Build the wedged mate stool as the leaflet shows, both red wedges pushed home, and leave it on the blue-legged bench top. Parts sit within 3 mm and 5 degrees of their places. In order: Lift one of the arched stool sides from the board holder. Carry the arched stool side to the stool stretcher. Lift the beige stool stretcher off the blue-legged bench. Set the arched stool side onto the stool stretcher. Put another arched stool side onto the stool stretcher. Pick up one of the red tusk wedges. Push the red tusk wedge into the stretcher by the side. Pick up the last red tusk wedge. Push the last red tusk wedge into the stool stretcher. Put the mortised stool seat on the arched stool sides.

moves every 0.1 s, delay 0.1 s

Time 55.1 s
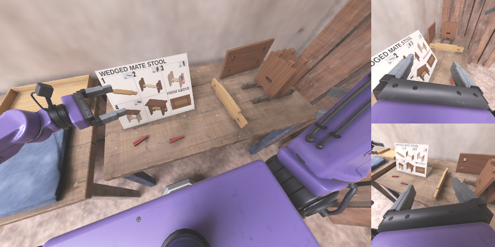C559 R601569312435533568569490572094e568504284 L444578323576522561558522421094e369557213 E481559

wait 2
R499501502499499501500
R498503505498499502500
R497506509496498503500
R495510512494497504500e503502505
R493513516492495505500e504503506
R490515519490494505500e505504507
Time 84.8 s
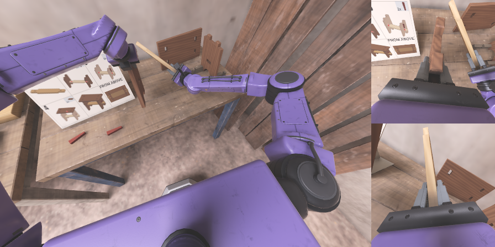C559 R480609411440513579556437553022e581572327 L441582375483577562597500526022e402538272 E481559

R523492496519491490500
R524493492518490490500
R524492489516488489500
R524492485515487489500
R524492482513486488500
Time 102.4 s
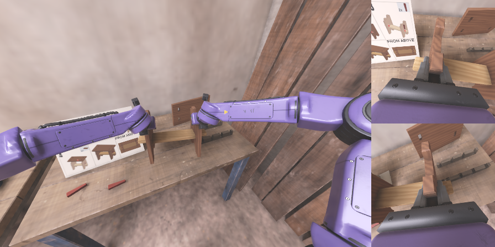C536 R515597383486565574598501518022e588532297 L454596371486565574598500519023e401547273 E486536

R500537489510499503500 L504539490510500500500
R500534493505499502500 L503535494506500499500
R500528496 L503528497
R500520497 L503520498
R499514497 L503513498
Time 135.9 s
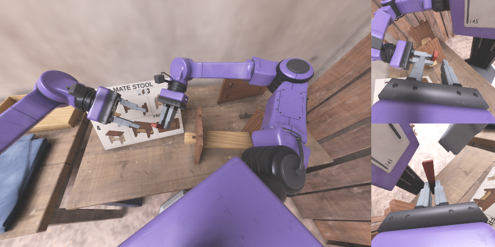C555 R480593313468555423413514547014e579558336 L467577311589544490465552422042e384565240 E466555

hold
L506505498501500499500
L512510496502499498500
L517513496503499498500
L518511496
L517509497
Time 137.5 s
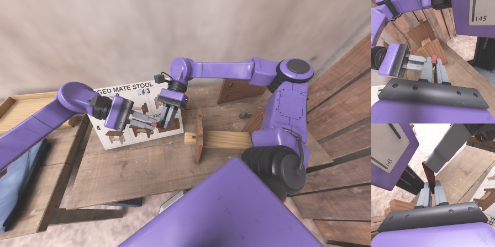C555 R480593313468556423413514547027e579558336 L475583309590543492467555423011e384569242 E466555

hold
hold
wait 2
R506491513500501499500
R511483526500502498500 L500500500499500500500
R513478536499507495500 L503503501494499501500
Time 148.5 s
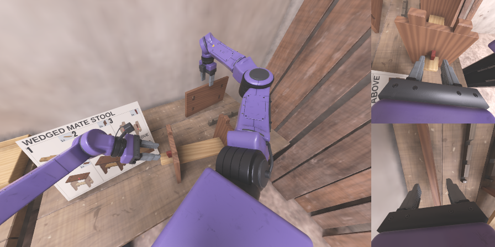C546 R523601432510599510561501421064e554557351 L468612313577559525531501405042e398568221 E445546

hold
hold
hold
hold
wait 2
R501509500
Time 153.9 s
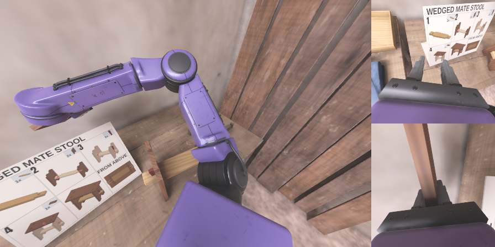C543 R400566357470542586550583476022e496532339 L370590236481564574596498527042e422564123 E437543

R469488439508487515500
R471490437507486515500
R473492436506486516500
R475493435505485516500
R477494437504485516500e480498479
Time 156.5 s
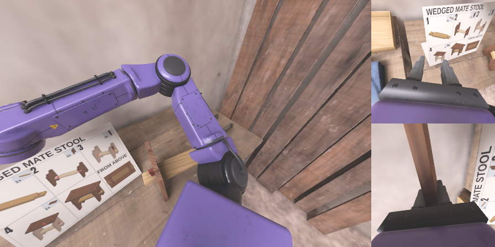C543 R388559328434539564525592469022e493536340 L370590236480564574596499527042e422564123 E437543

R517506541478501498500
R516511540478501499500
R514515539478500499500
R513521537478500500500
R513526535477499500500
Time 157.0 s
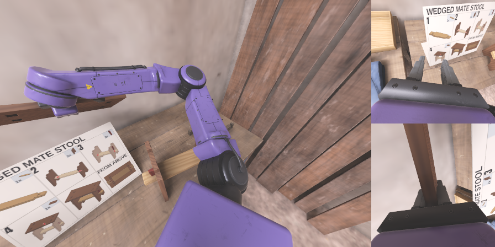C543 R394564344436560548528576441022e503545350 L370590236480564574596499527042e422565123 E437543

R515531533478498500500
R517534530478497499500
R519537528478496499500
R520540526478496499500
R522542525478496499500
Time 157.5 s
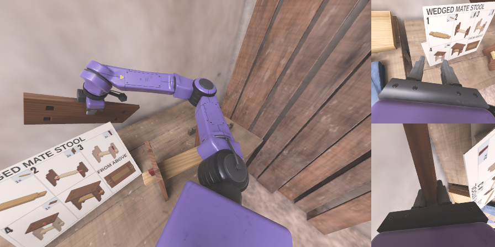C543 R402581359435574517533548418022e518561359 L370590236480564574596499527042e422565123 E437543

R523544523478496498500
R525545522478495498500
R525546521478495498500
R526546520478495498500
R524545518480495498500
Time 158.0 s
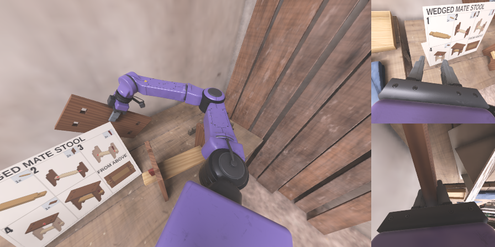C543 R411599369436575486541518410022e528570360 L370590236480564574596499527042e422565123 E437543

R520547513484496497500
R511550509486498496500
R504546507 L498502506499500500500
R500549505
R496504506500500499500 L495502507
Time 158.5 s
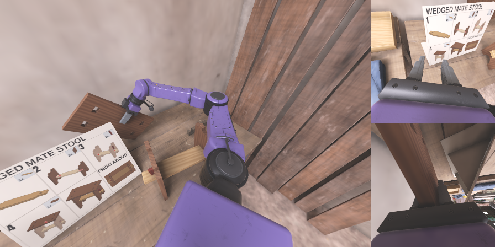C542 R416606374435572475543508410026e530573363 L370590237480564574596499527042e420565125 E437543

L495502507
R497499504500500500500
hold
hold
R499494500
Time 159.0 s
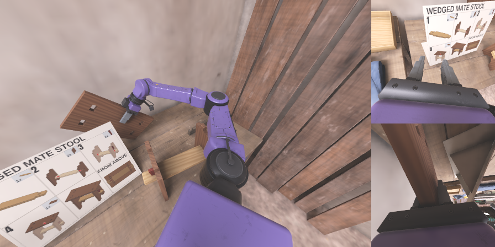C543 R416606374435572476543510410024e532573360 L370590236480564574596499527042e422564123 E437543

R502487496
R501478496
R500472498
R500471499
R500473499
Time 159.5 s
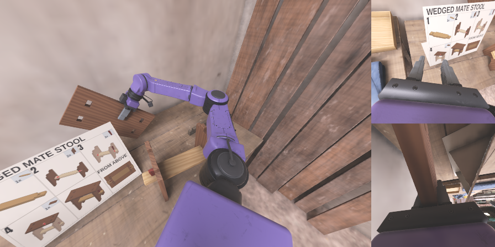C543 R417600373436573476543508410022e531571360 L370590236480564574596499527042e422564123 E437543

R500480499
R500489499
hold
hold
hold
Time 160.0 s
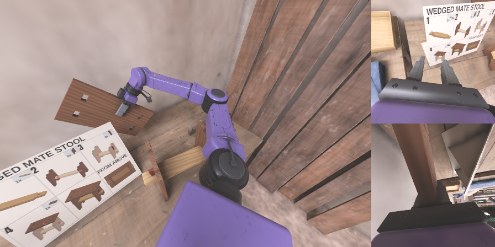C543 R416594373436573475543508410022e530570360 L370590236480564574596499527042e422564123 E437543

R501498499499499501500
hold
R496493496502500502500
R488485490508501504500
R479475482514501506500
R474467475519501507500
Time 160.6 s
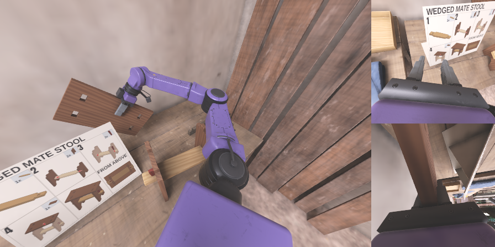C543 R415593372435573477543511410022e529569360 L370590236480565574596499527042e422564122 E437543

R471463471521501507500
R472461469522501508500
R473461468522501508500
R476460467523501509500
R478460464522501509500
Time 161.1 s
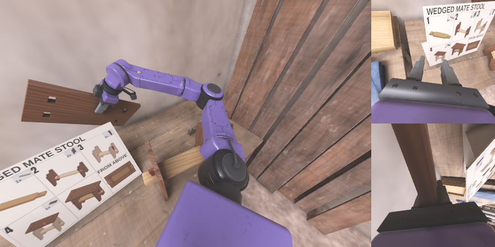C543 R403579361428570502539542418022e523563359 L370590236480564574596499527042e422564123 E437543

R481459462522502509500
R483461461522502509500
R485465462522502509500e477481492
R486471463522502509500
R486477465521502510500
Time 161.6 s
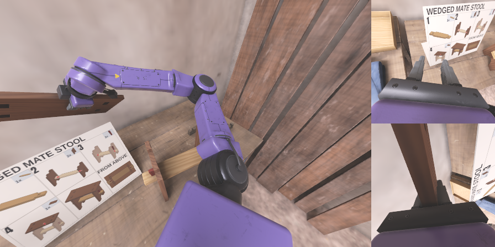C543 R393561344421554529528574439022e512553356 L370590236480564574596499527042e422564123 E437543

R486484467522501510500
R486488469522501510500
R486492470522501510500
R486495471521501510500
R487499472522500510500e474493486
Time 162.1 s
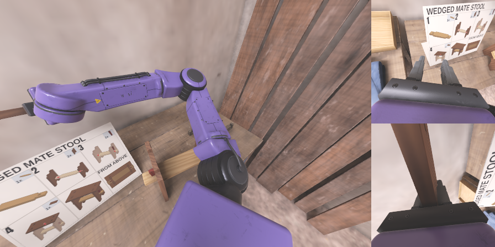C543 R387556330416530546515593467022e501546350 L370591236480564574596499527042e422565123 E437543

R487500473522500510500e472501488
R488502475520500509500e471508490
R490502479516501508500e474509491
R493501485512500506500e482505493
R497500491e491502496
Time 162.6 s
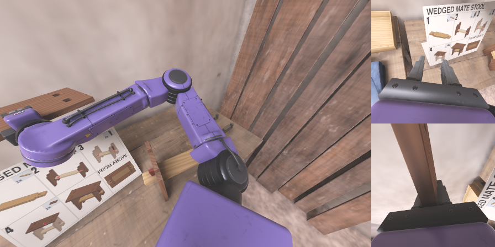C543 R382557320415506552503600494022e491547346 L370590236480564574596499527042e422564123 E437543

hold
hold
hold
hold
B497500497
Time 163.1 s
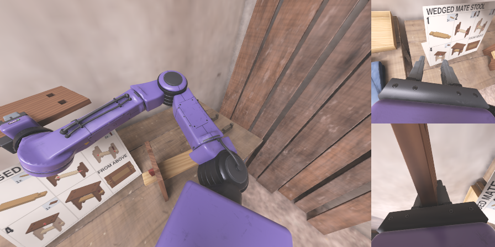C543 R380557318415501552501600499022e489547345 L370591236480564574596499527042e422565123 E437543

R501498500 B489500488
B477501474
R505496500 B464501459
L505497500 B452502446
R506495500 L505497500 B443503437
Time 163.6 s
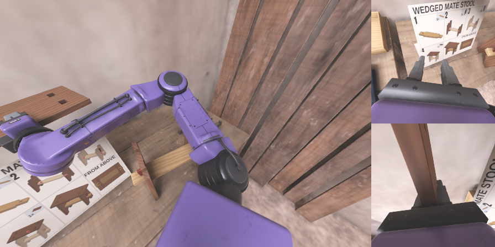C543 R381558318415502552501600499022e490547345 L370591236481565574596499526042e422564122 E437543

L503498500 B436504427
R503497500 B432505424
R502498499 B430505422
B430505424
B434504428
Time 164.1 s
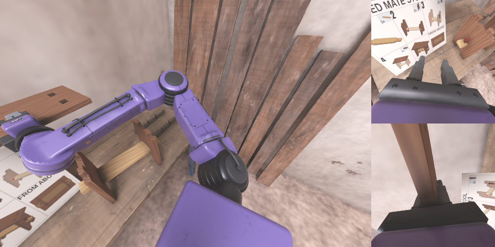C543 R381557318415501552501600499022e483548346 L370591237480565574596499527042e421564122 E437543

R500498498501501501500 B440504434
B449503443
B458502455
R497499499 L498501499 B470501469
R497499498 B483501483
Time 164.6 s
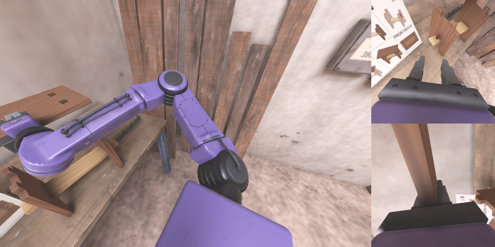C543 R381557318415501553501600500022e486547346 L370590237480564574596499527042e421564123 E436543

L498501498
R496501499500499501500
hold
hold
R503496499
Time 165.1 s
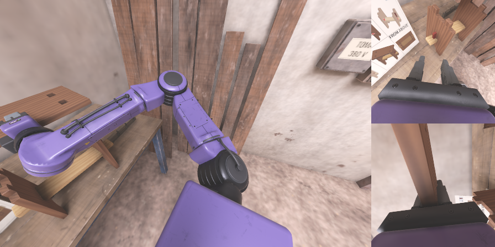C543 R381558318415501552501600500022e490548345 L370591236480564574596499527042e423564123 E437543

hold
hold
hold
hold
hold
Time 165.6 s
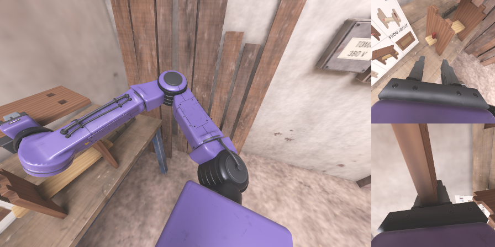C543 R380557318415501552501600500022e489548345 L370591236480564574596499527042e422565123 E437543

B500500500 E502500
E517500
E545499
E581497
E613496
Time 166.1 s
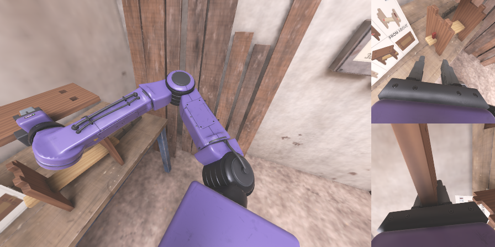C543 R389557328420501559501600500022e499548346 L371591248487564575598499518042e413565130 E442543

E635495
E642494
E633495
E609496
E573497
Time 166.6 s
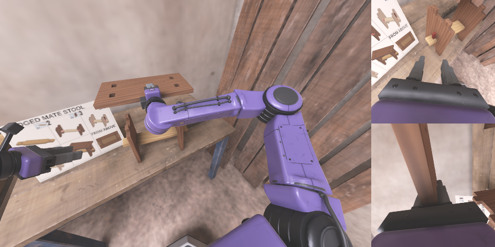C541 R480558377478501598500600499022e575548318 L414591328540564565586499449042e368565212 E483541

hold
hold
hold
hold
hold
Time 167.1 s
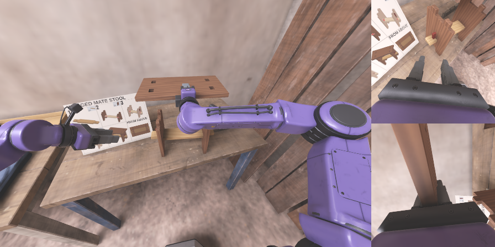C541 R500558378492501600500600499022e587548306 L428591339548564559578499438042e367565230 E491541

hold
R500512499e501513505
R501528499e502524509
R502545500e502536512
R502552501502500501500e502541512
R502555500e502541510
R501553499e499535508
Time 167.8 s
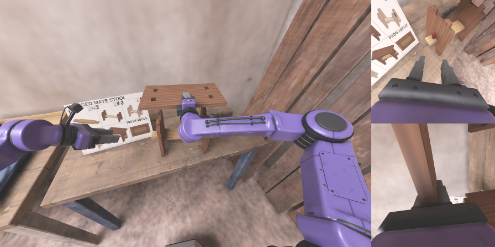C541 R501573378492500600500600500022e587562311 L428591339548564559578499438042e367565230 E491541

R501544499e500530505
R500533499e499528504
R500519499e500520502
Re500510501
hold
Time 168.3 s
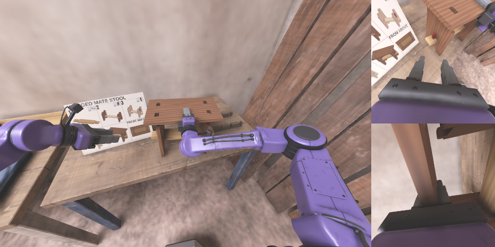C541 R501590378492500600500600500022e587573312 L428592339548564559578499438042e367565230 E491541

hold
hold
hold
hold
R500497499
hold
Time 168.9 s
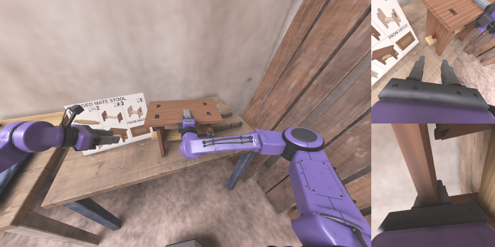C541 R501591378492500600500600500022e587574312 L428593339548564559578499438042e367566230 E491541

hold
hold
R500501500
R500505500
R500509500
R500510499
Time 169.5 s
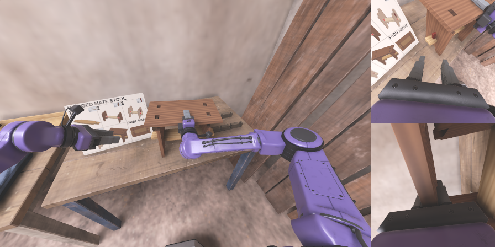C541 R501593379492500600500600500022e587575313 L428593339548564559578499438042e367566230 E491541

R500509499
R500507499
R500504499
hold
hold
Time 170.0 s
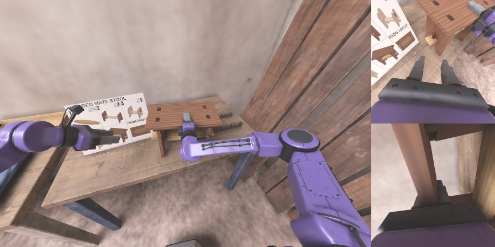C541 R501597378492500600500600500022e586576313 L428593339548564559578499438042e367566230 E491541

hold
R500503500501499500500
R500507500
R500510500
R500509500
R500506500
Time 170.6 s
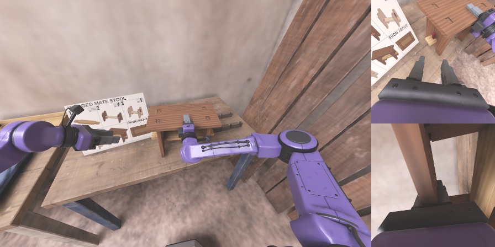C541 R501600379492500600500600500022e586578313 L428593339548564559578499438042e367566230 E491541

hold
hold
R500501500500500500528
hold
hold
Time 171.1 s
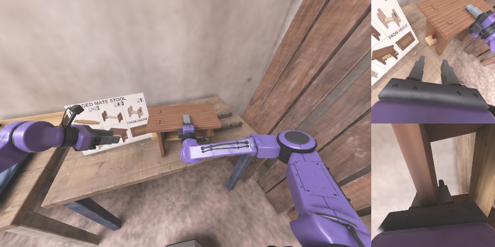C541 R501601379492500600500600500045e586578313 L428592339548564559578499438042e367566230 E491541

hold
R500500497
R502500486
R503500472
R504500457
R506499449
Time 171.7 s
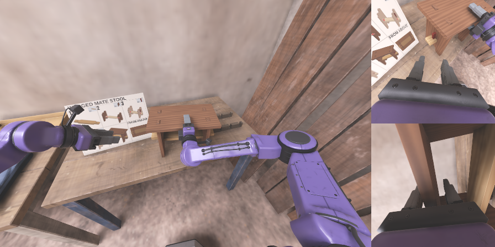C541 R501601373491500600500600500050e587577313 L428593339548564559578499438042e367566230 E491541

R514500450500503500500
R525500457500507500500
R541500472500512500500
R554500486500516500500
R562500496500519500500
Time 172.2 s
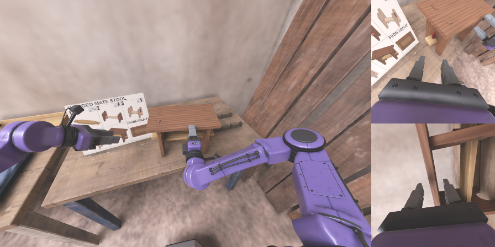C541 R511601355499500600500600500050e592573311 L428593339548564559578499438042e367566230 E491541

R562500498500520500500
R553500499500518500500
R542500499500514500500
R525500500500509500500
R512500500
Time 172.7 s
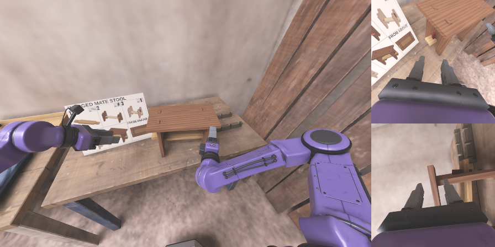C541 R533601354522500598500600500050e599570307 L428592339548564559578499438042e367566230 E491541

hold
hold
hold
hold
R501500500
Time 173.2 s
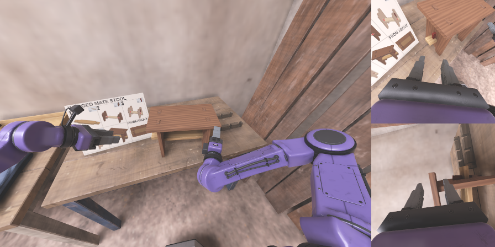C541 R536601354526500597500600500050e599570306 L428592339548564559578499438042e367566230 E491541

hold
R501501501
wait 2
R500500500
hold
B499500500
B490500500
